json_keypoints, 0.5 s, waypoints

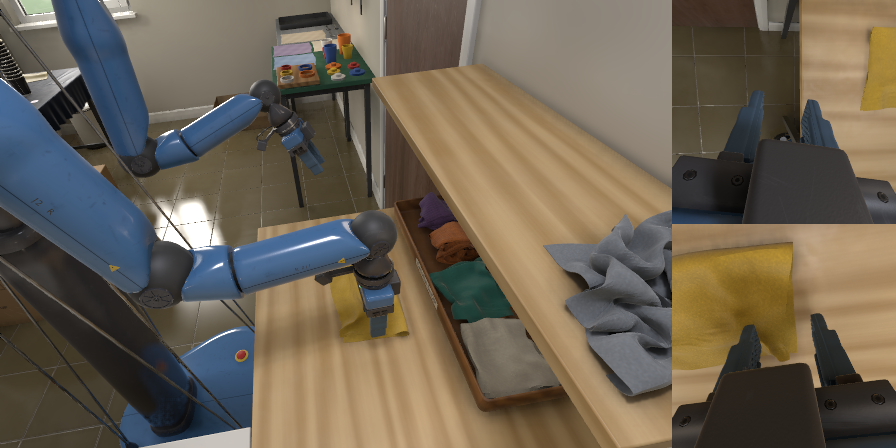R 502 -177 57, 0 0 -100, 5 -100 0, 50. L 444 271 150, 47 -9 -88, -18 -98 0, 38. Base. Camera 417 -598 668, 5 76 -65, 99 -13 -8
{"right": {"points": [502.1, -177.3, 176.8, 500.0, -141.7, 57.0, 503.3, -211.8, 56.7]}, "left": {"points": [388.3, 281.8, 255.7, 439.0, 242.8, 150.1, 449.2, 300.2, 149.8]}, "base": [0.0, 0.0, 0.000]}

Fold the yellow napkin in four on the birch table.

{"right": {"points": [502.3, -177.3, 166.5, 500.2, -141.7, 46.7, 503.4, -211.8, 46.4]}, "left": {"points": [388.5, 281.8, 245.4, 439.1, 242.8, 139.8, 449.4, 300.2, 139.5]}, "base": [0.1, 0.0, 0.000]}
